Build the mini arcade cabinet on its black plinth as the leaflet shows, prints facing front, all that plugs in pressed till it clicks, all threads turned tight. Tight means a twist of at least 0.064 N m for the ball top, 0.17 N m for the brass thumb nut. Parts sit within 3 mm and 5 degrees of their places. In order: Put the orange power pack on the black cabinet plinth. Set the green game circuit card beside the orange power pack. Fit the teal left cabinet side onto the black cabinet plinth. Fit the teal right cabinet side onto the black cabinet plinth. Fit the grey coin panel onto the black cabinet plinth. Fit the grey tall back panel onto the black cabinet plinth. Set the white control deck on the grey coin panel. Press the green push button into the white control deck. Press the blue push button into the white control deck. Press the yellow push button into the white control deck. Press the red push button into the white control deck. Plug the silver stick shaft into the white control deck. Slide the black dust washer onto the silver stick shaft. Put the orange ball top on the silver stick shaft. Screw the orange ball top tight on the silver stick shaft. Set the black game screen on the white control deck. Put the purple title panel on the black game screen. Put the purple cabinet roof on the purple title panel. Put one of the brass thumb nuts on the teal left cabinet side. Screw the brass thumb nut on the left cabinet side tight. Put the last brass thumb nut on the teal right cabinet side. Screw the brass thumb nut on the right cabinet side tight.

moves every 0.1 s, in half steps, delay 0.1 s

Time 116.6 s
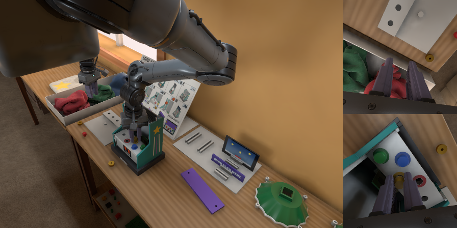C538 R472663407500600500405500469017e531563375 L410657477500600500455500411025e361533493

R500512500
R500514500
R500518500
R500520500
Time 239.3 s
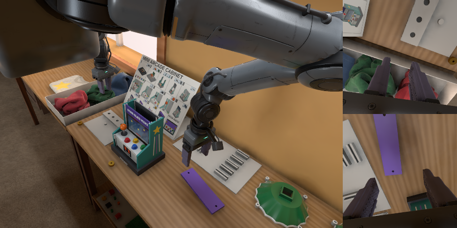C538 R528649373500600500420500440076e561534320 L423657490500600500441500419034e372532497

R555578462501506497500
R541588470502506499500
R526590482500504500500
R513584490500504500500e482556516
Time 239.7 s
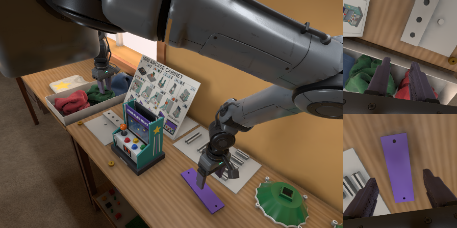C538 R543668362500600500417500445076e558541315 L423657490500600500441500419034e373532497

R505568496e483550512
R501550497
R503526501
hold
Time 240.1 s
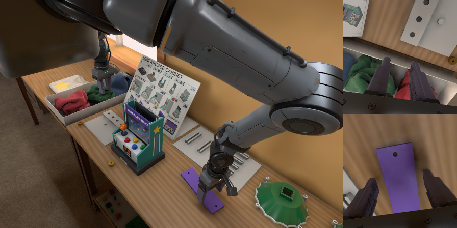C538 R544683360500600500416500446076e555551319 L423657490500600500441500419034e372533497

hold
R500518500500502500500
R498534501
R496526501
